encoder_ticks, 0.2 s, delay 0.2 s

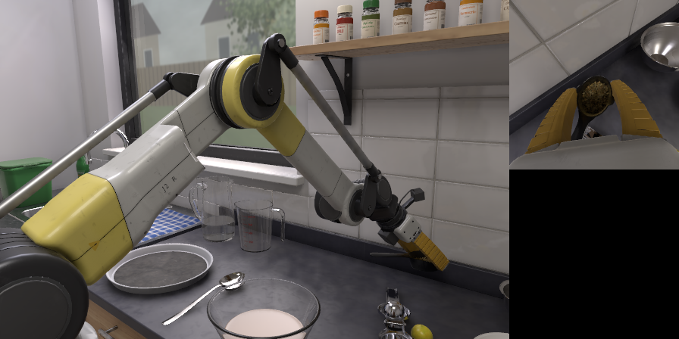R joints 50 58 130 -20 50 -150, 519 -699 89, 21 -67 -72, -95 -30 0, 65. Torso joints 204. Camera -347 -229 496, 98 -6 -19, -6 -100 -3
2621,2712,3529,1815,2616,340,65,204

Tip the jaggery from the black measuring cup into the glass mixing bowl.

2621,2709,3525,1814,2614,341,59,204
